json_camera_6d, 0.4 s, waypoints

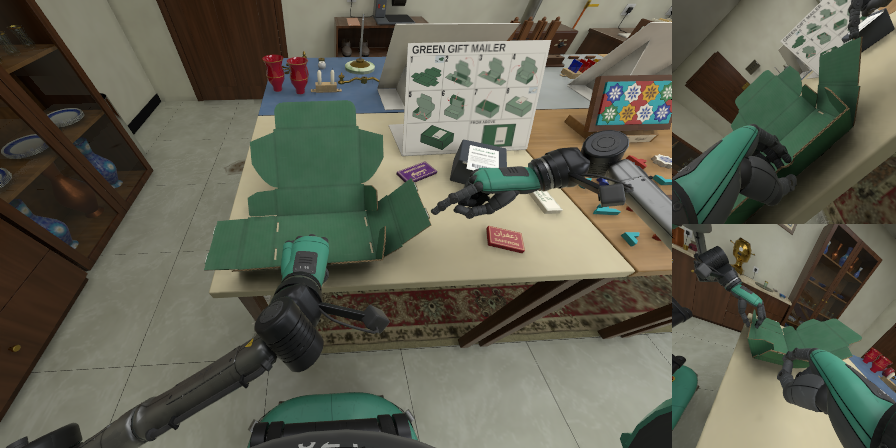R 259 -10 509, -34 68 65, -91 -40 -6, 0, tips 33 78 94, 29 110 122, 6 40 64, -10 37 59, -22 38 54. L -36 79 497, -3 28 96, -6 96 -29, 14, tips 16 -32 124, 21 -63 125, 5 -59 125, -13 -60 122, -28 -62 109. Base. Head -3 43. Camera 1282, 1 -63 -77
{"right": {"position": [0.259, -0.010, 0.509], "rotation": [-0.217, 0.612, -0.760, -0.914, -0.401, -0.061], "gripper": 0.000, "thumb": [0.033, 0.078, 0.094], "index": [0.029, 0.110, 0.122], "middle": [0.006, 0.040, 0.064], "ring": [-0.010, 0.037, 0.059], "little": [-0.022, 0.038, 0.054]}, "left": {"position": [-0.036, 0.079, 0.497], "rotation": [0.998, 0.067, 0.011, -0.061, 0.956, -0.286], "gripper": 0.014, "thumb": [0.016, -0.032, 0.124], "index": [0.021, -0.063, 0.125], "middle": [0.005, -0.059, 0.125], "ring": [-0.013, -0.060, 0.122], "little": [-0.028, -0.062, 0.109]}, "base": [0.000, 0.000, 0.000], "head": [-0.052, 0.752]}

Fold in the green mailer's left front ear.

{"right": {"position": [0.271, -0.013, 0.504], "rotation": [-0.226, 0.610, -0.759, -0.912, -0.407, -0.056], "gripper": 0.000, "thumb": [0.033, 0.078, 0.094], "index": [0.029, 0.110, 0.122], "middle": [0.006, 0.040, 0.064], "ring": [-0.010, 0.037, 0.059], "little": [-0.022, 0.038, 0.054]}, "left": {"position": [-0.036, 0.067, 0.466], "rotation": [0.998, 0.067, 0.010, -0.055, 0.885, -0.463], "gripper": 0.027, "thumb": [0.015, -0.024, 0.125], "index": [0.021, -0.069, 0.126], "middle": [0.004, -0.069, 0.126], "ring": [-0.013, -0.070, 0.121], "little": [-0.028, -0.071, 0.109]}, "base": [0.000, 0.000, 0.000], "head": [-0.049, 0.753]}
